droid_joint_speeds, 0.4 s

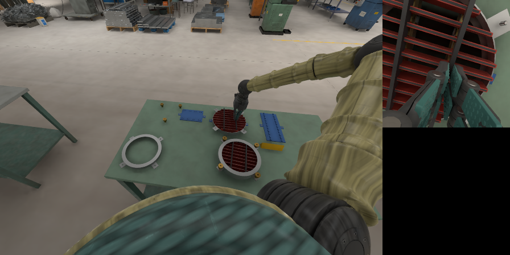R joints 133 64 11 99 -75 -50 -131, 638 -613 79, 0 0 -100, -54 -84 0, 6. Torso joints 781. Base. Camera 122 -35 777, 60 -27 -76, -41 -91 0

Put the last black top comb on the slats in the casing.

[-0.03, -0.01, 0.00, -0.01, 0.00, 0.02, 0.00, 1.00, 0.000, 0.000, 0.000, 0.000]
